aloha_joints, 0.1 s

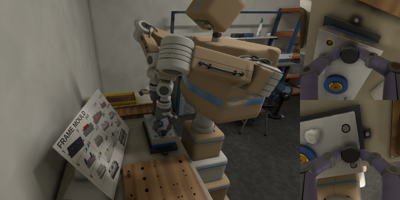R joints 114 1 -120 121 -54 5 -51, 275 -96 103, 0 0 -100, -23 -97 0, 24, tips 0 -20 145, 0 21 146. L joints 110 1 -115 119 -60 5 47, 276 88 102, 0 0 -100, 93 37 0, 24, tips 0 20 145, 0 -20 146. Torso joints 510. Base. Camera 469 675 605, -19 -86 -47, -98 21 0
[1.918, 0.018, -2.010, 2.072, -1.044, 0.091, 0.819, 0.19, 0.000, 0.020, 0.145, 0.000, -0.020, 0.146, 1.982, 0.022, -2.087, 2.112, -0.946, 0.095, -0.896, 0.19, 0.000, -0.020, 0.145, 0.000, 0.021, 0.146, 0.510, 0.000, 0.000, 0.000]

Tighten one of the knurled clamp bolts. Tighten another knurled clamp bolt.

[1.949, 0.007, -2.042, 2.077, -1.000, 0.102, 0.305, 0.07, 0.000, -0.017, 0.122, 0.000, 0.032, 0.105, 1.952, 0.040, -2.048, 2.112, -0.998, 0.086, -0.382, 0.07, 0.000, 0.018, 0.121, 0.000, -0.032, 0.106, 0.510, 0.000, 0.000, 0.000]
